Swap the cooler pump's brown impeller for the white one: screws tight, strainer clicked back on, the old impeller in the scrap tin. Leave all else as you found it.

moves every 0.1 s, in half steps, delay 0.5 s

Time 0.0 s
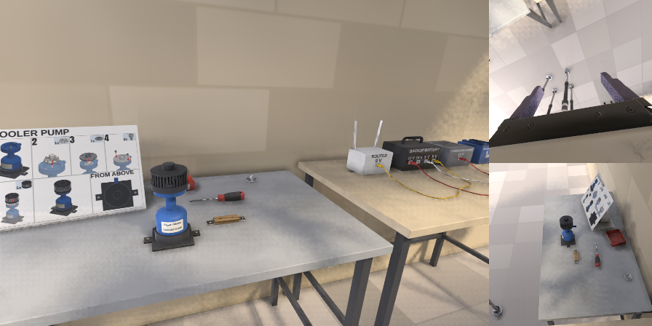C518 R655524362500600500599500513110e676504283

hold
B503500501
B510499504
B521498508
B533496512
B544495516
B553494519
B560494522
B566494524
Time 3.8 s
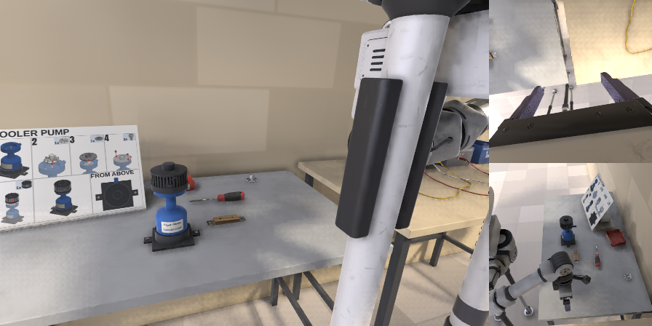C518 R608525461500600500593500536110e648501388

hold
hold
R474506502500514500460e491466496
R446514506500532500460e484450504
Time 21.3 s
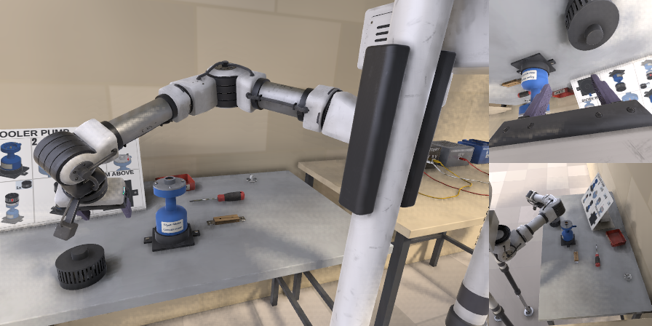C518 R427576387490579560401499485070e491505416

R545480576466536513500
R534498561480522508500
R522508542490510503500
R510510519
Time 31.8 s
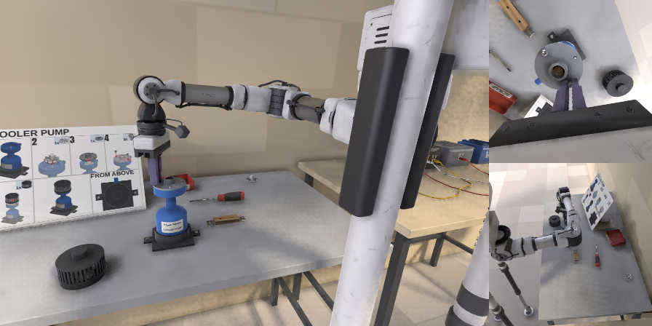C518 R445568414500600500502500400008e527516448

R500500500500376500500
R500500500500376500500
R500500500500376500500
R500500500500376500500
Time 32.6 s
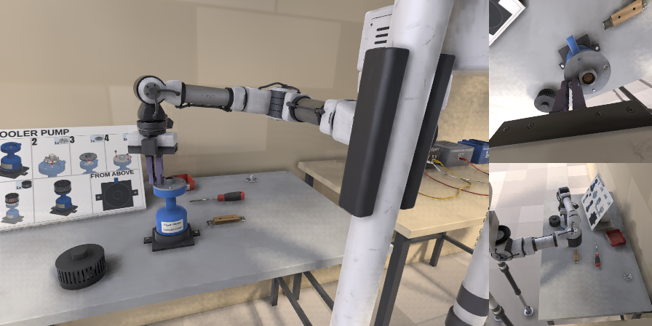C518 R445568414500600500599500516008e527518448

R500500500500384500504
R500500500500416500500
R500500500500454500500
R500500500500482500500
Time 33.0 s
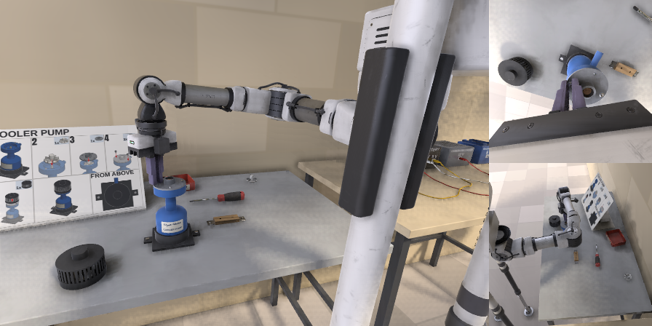C518 R445568414500600500552500585008e527518448

hold
hold
hold
hold
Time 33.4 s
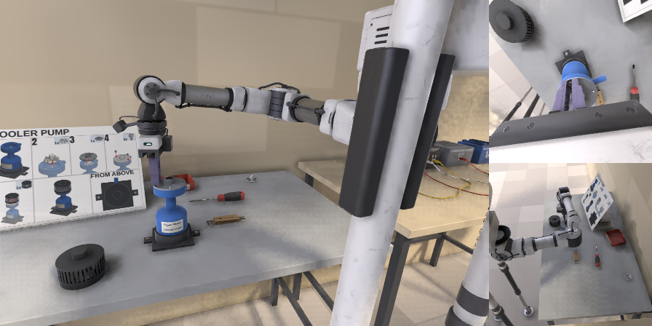C518 R445568414500600500486500599008e527518448

R500500500500550500500e497506499
R500500500500598500500
R500500500500624500500
R500500500500624500500
R500500500499624498500e500502500
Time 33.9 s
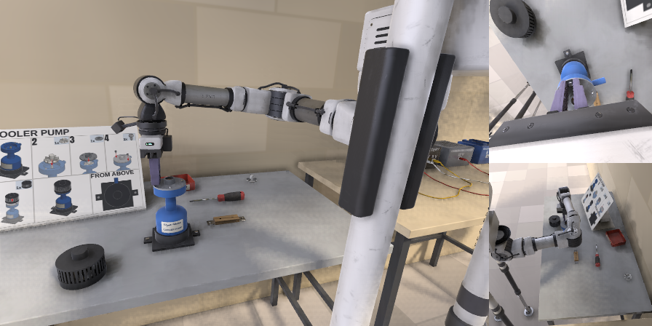C518 R445568414500600500482500598012e527518448

R500500500499626498500
R500500500500626500500
R500500500500626500500
R502500499500624500500e500502500
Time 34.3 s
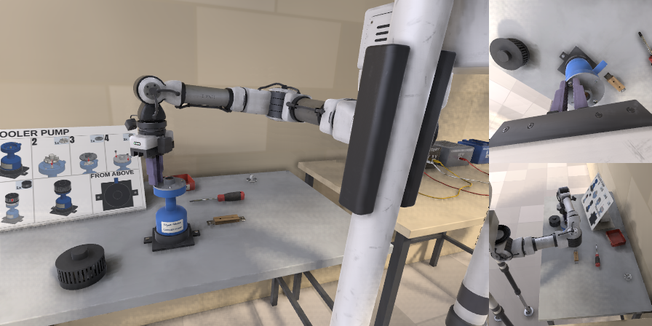C518 R445568414500600500544500590012e527518448

R500500500500624500500
R500500500500624500500
R500500500500626500500
R500500500500626500500
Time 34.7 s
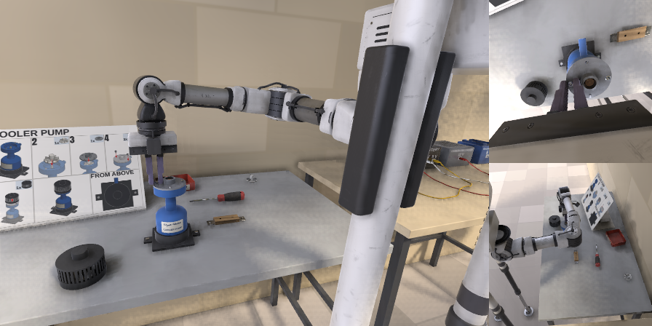C518 R445568414500600500597500524012e527518448

R500500500500626500500e497500499
R500500500500626500500
R500502500500626500500
R500502500500624500500
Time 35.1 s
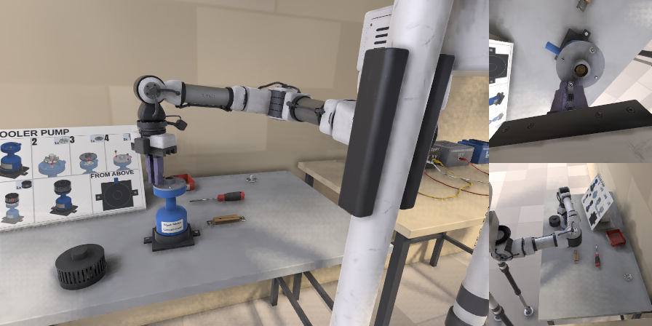C518 R445568414500600500581500442012e527517448

R500498500500624500500
R500498500500626500500e500498500
R500500500499626498500
R500500500499626498500
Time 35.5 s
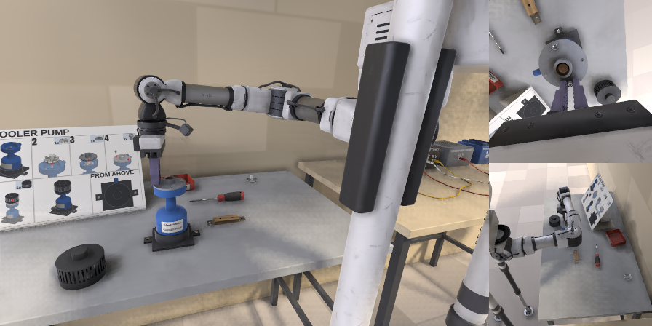C518 R445568413500600500507500400012e528517448

R500500500500624500500
R500500500502624499500e500500500
R501500502500626500500
R500500500500626500500
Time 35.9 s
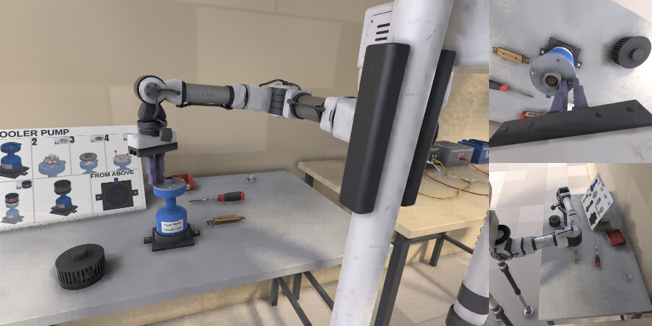C518 R445568413499600500428500430012e528516448

R500500500500618500495
R500500500499576498500
R500500500499532498500
hold
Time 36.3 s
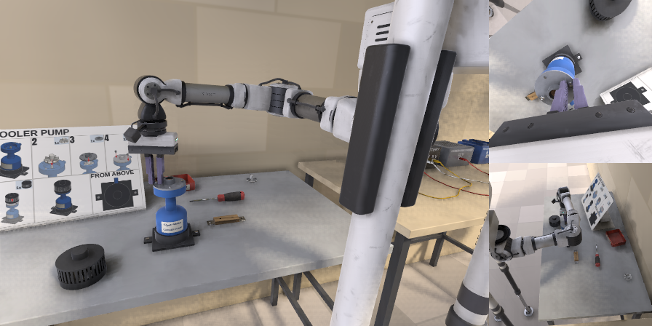C518 R445568413500600500400500509012e528515448

R500500500500492500500
R500500500500452500500
R500500500500408500500
R500500500500382500500
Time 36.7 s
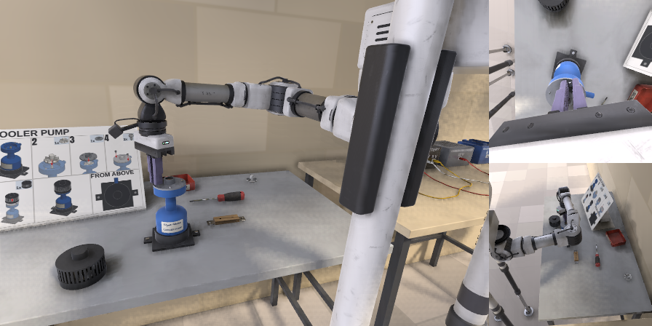C518 R445568414500600500427500569008e528514448

R500500500500376500500
R500500500498376501500e504512503
R500500500498376501500
R500500500501376502500
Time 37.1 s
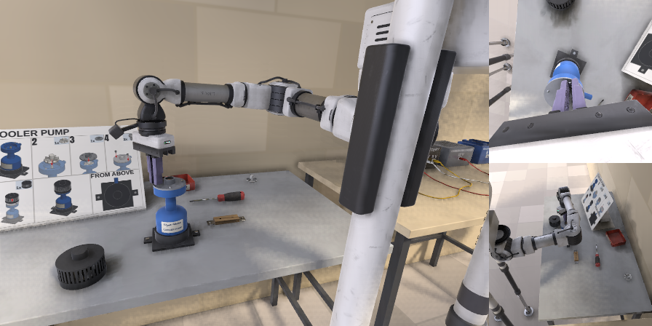C518 R445568414501600500415500553008e527514448

R500500500501376502500
R500500500500376500500
R500500500500376500500e500510500
R500500500500376500500
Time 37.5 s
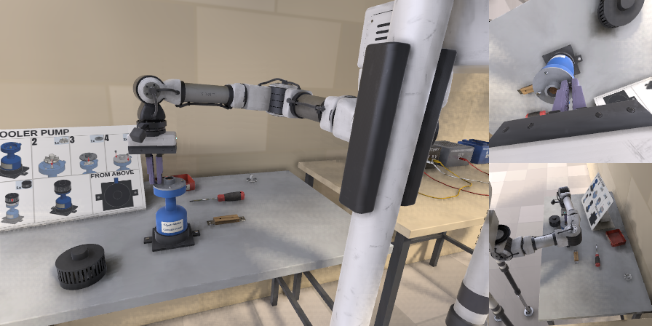C518 R445568414500600500404500471008e527515448

R500500500500376500500
R500500500500376500500
R500500500500378500500
R500500500500378500500
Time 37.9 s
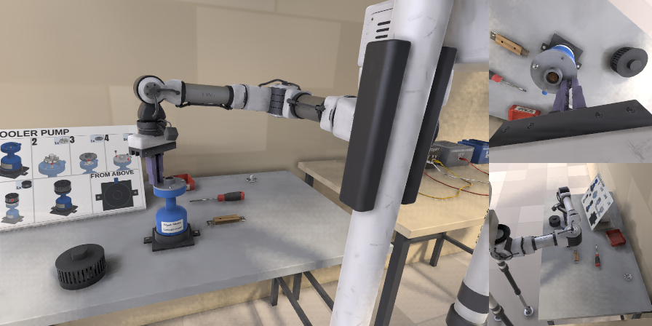C518 R445568414500600500460500409008e527516448

R500500500500376500500
R500500500498376501500
R500500500498376501500e497510499
R500500500500376500500
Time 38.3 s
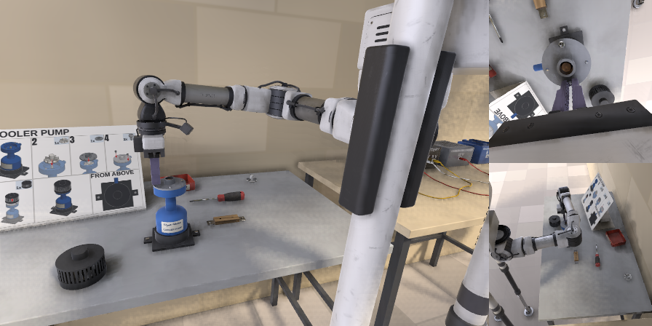C518 R445568414500600500543500410008e527517448

R500500500500376500500
R500500500500376500500
R500500500500376500500
R500500500500376500500
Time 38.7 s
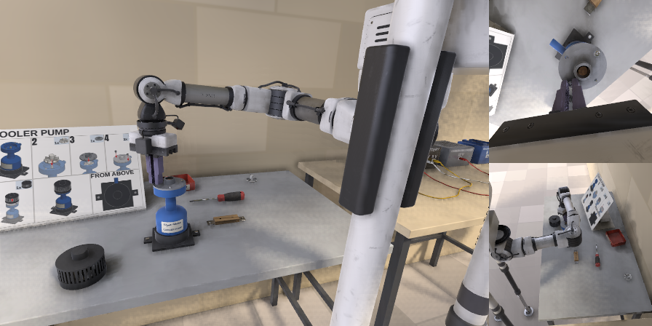C518 R445568414500600500596500473008e527517448

R500500500500376500500
R500500500500376500500
R500500500500384500504
R500500500500416500500
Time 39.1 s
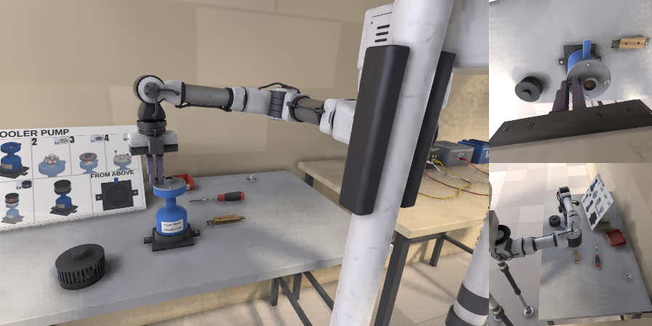C518 R445568414500600500583500556008e527518448

R500500500500454500500
hold
R500500500500496500500
hold
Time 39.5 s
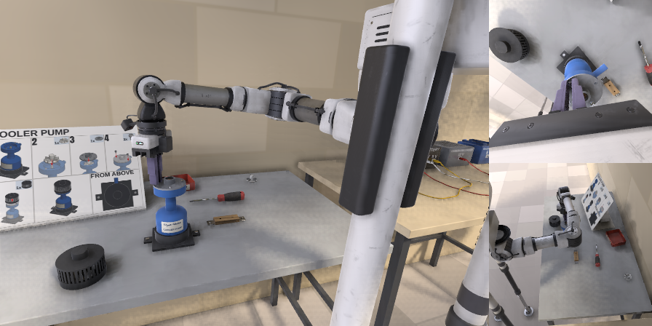C518 R445568414501600500512500599008e527518448

hold
hold
hold
R500500500500548500500
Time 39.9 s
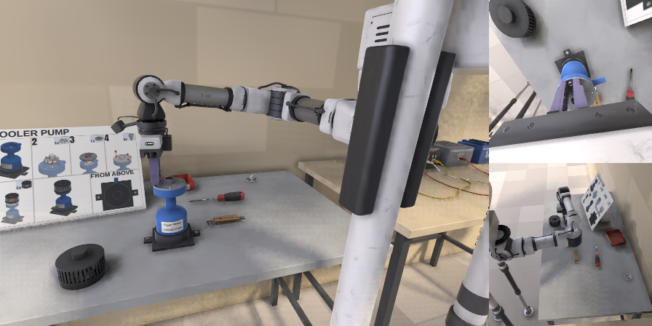C518 R445568414501600500482500598012e527518448

R500500500500596500500
R500500500500624500500
R500500500500626500500
R500500500500626500500
R500500500500624500500e497514499
R500500500500624500500
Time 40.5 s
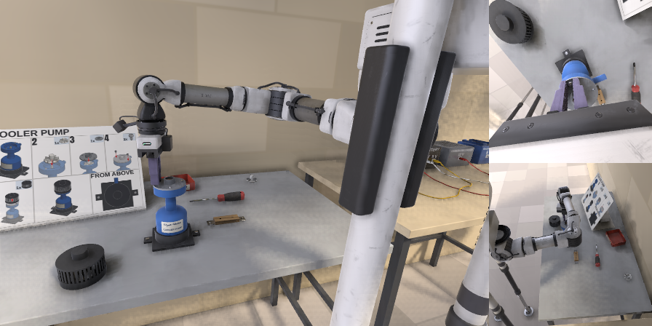C518 R445568414501600500502500600012e527518448

R500502500500626500500
R500500500500626500500
R500500500500626500500e500500500
R500500500500624500500
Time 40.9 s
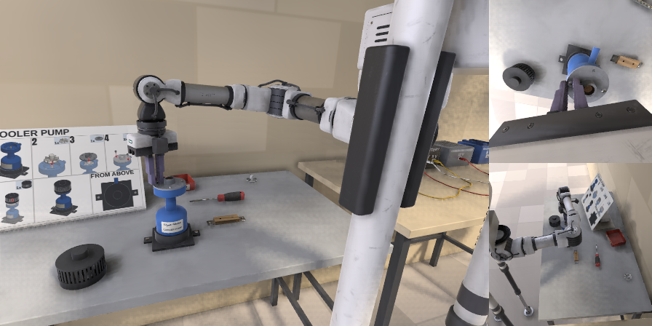C518 R445568414500600500578500563012e527516448

R500500500500624500500
R500500500500626500500
R500500500500626500500e497500499
R500500500500626500500
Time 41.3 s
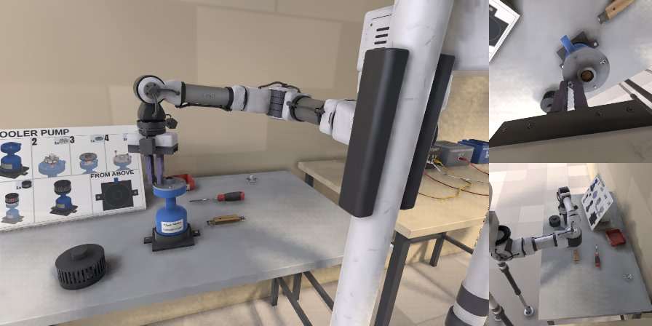C518 R445568413500600500598500481012e527517448

R500500500500624500500
R501502502500626500500
R500500500500626500500e500498500
R500500500500626500500
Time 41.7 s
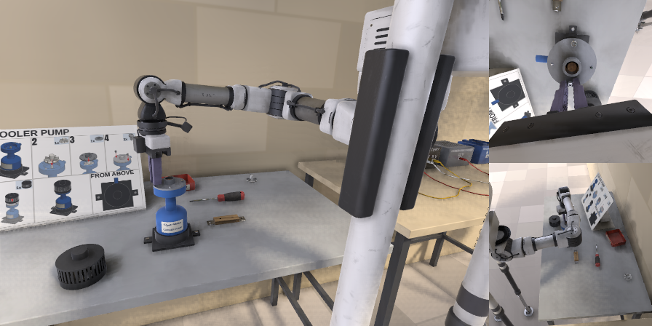C518 R445568413500600500549500413012e527517448

R500500500500624500500
R500498500500624500500
R500498500499624498500e500498500
R500500500499626498500
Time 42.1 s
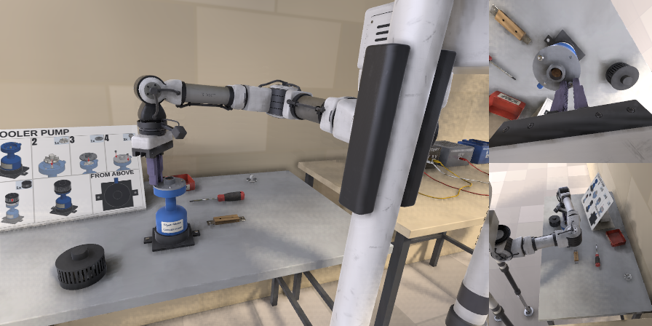C518 R445568414500600500464500407012e528516448

R500502500500626500500
R500500500500626500500
R500498500500618500495
R500500500499576498500e500502500
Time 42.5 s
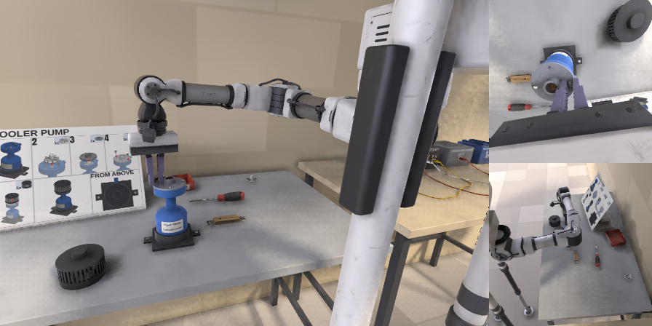C518 R445568414500600500406500466012e528515448

R500502500500532500500
hold
R500502500500492500500
R500502500499450498497
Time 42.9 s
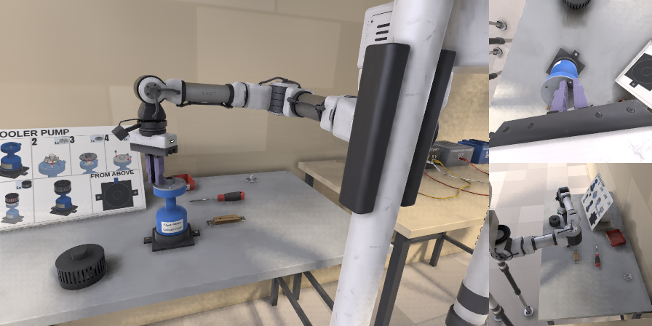C518 R445568414500600500414500550012e528514448

R500502500500408500500
R500500500500382500500
R500500500500376500500
R500500500500374500500
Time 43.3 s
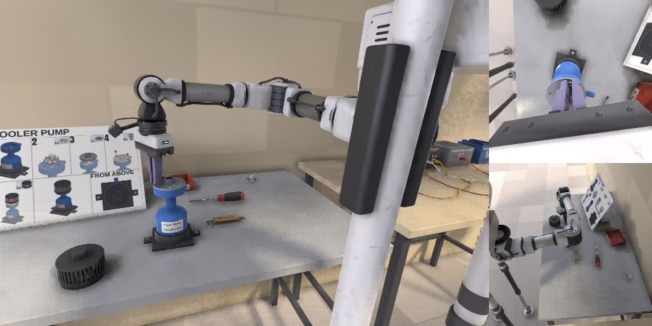C518 R445568414500600500428500569008e528514448

R500500500500376500500
R500500500500376500500e497512499
R500500500500376500500
R500500500498376501500
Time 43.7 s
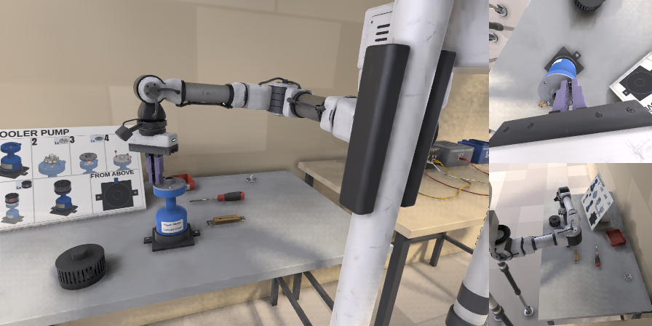C518 R445568414500600500401500514008e528514448

R500500500499376503500
R500500500501376502500
R500500500500376500500
R500500500500376500500
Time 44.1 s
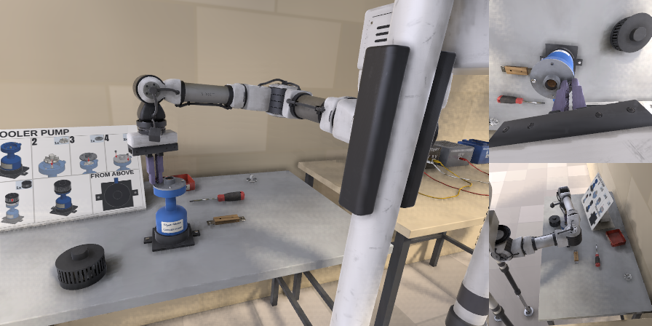C518 R445568414500600500425500434008e527515448

R500500500500378500500
R500500500500378500500
R500500500500376500500
R500500500500376500500
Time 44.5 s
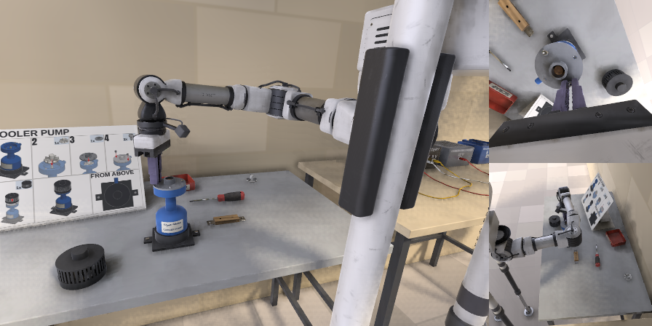C518 R445568414500600500501500400008e528517448

R500500500500376500500
R500500500500376500500
R500500500500376500500e497510499
R500500500500376500500
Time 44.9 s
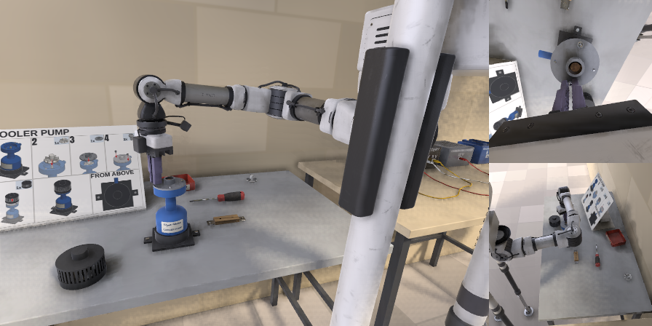C518 R445568414500600500576500435008e527517448

R500500500500376500500
R500500500498376501500
R500500500500376500500
R500500500500376500500
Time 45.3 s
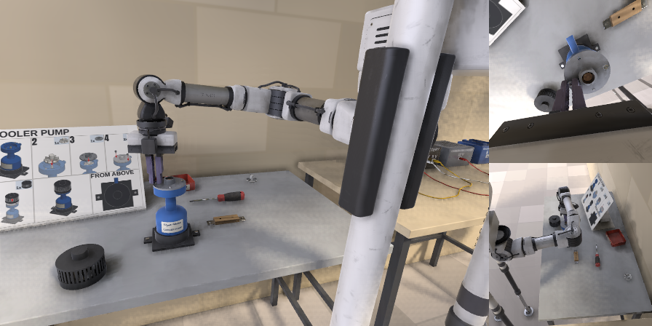C518 R445568414500600500599500516008e527517448

R500500500500384500504
R500500500500418500500
R500502500500454500500
R500502500500482500500
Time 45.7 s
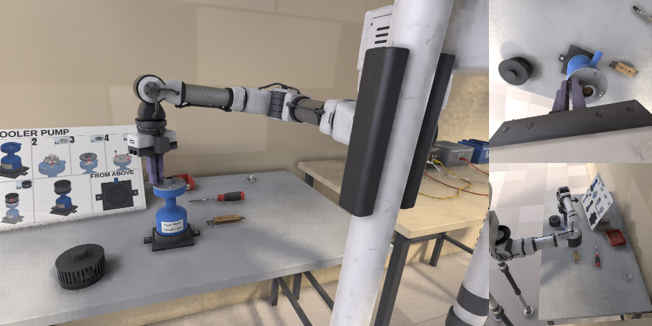C518 R445568414500600500552500585008e527518448

hold
hold
hold
hold
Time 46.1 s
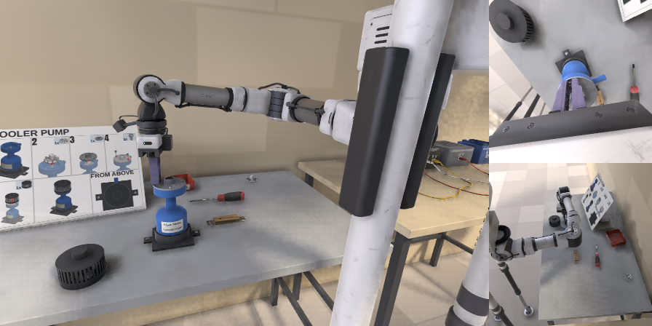C518 R445568414500600500487500599008e527518448

R500498500500548500500
R500498500500596500500
R500500500500624500500
R500502500500626500500
R500500500500626500500
R500500500500624500500e497512499
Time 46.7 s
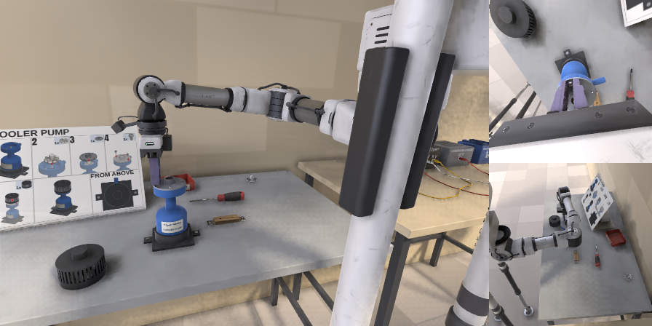C518 R445568414500600500482500598012e527518448

R500500500500624500500
R500502500500626500500
R500498500500626500500
R500500500500626500500
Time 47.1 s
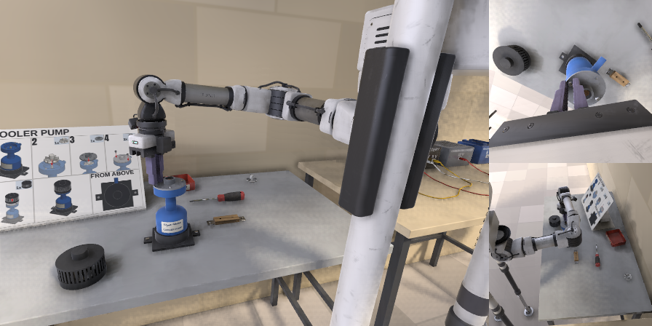C518 R445568414500600500554500584012e527517448

R500500500500624500500e500500500
R500500500500624500500
R500500500500626500500
R500500500500626500500e501500502
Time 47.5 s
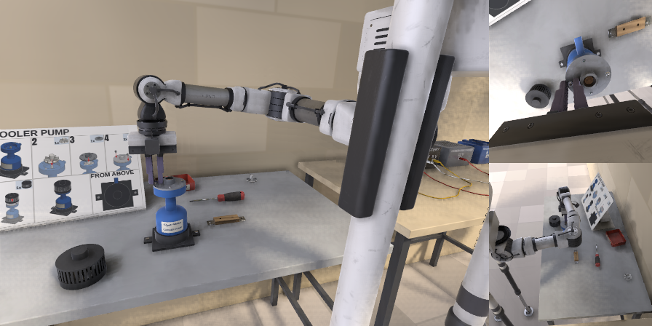C518 R445568414500600500599500513012e527518448

R500500500500626500500
R500500500500624500500
R500504500500624500500
R500500500500626500500
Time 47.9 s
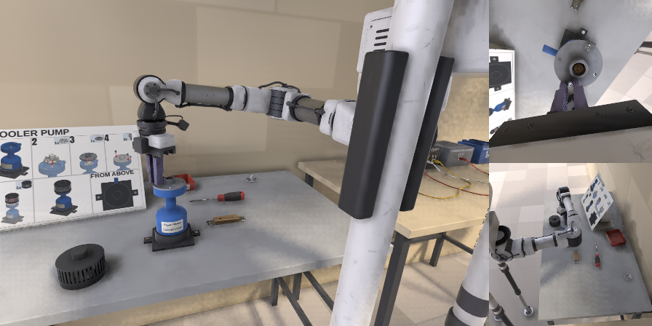C518 R445568413500600500574500433012e527517448

R500498500500626500500
R500498500500626500500
R500500500500624500500e503500501
R500500500500624500500
